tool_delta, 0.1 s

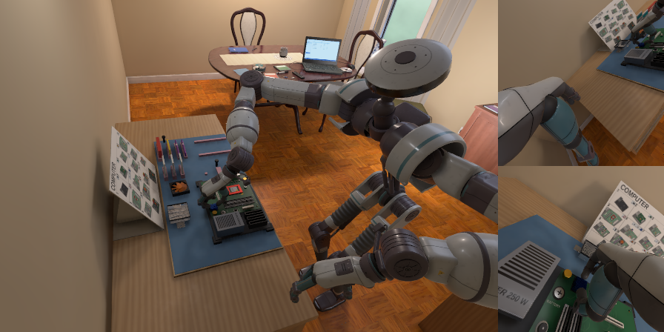R -79 902 828, 0 100 0, -95 0 -31, 12, tips 23 35 133, 26 79 136, 9 55 79. L 256 712 365, 1 100 -1, 100 -1 -1, 119, tips 22 14 152, 30 -130 154, 6 -130 154. Base. Camera 949, 5 63 78, 100 -9 0

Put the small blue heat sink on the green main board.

R499499520501500500488t505532483i507470481m500500500 L500498501500500500500 B500500500
